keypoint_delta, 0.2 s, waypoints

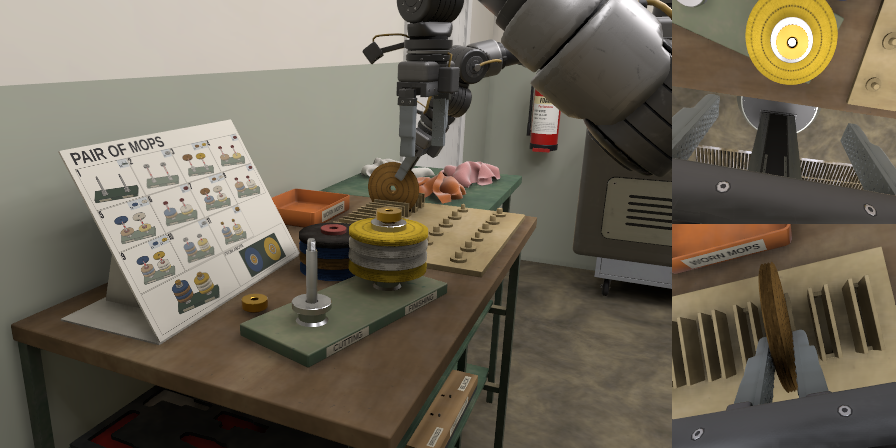R 160 289 1416, -45 87 22, 44 0 90, 18. L 134 141 920, 0 100 0, 51 0 86, 110. Camera 405, 0 28 96, 100 0 0

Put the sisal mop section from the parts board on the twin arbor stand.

R500500500508500515492500484 L500500500
